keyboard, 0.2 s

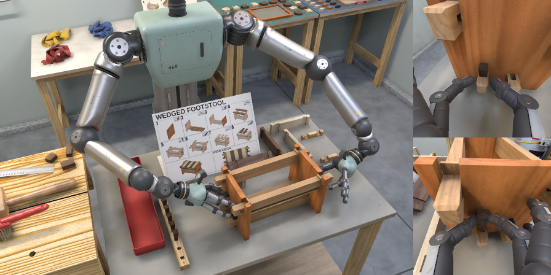R 29 1036 888, 88 43 19, 28 -14 -95, 11, tips 0 -15 144, 23 78 145, 0 14 146, -23 78 145. L 407 1073 973, -80 38 -46, -47 8 88, 23, tips 0 21 145, 23 -102 129, 0 -20 146, -23 -102 129. Base. Camera 1995, -2 65 76, 100 3 0

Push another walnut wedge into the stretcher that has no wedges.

R> d1 f3 s3 i2 j1 x11 L> x1
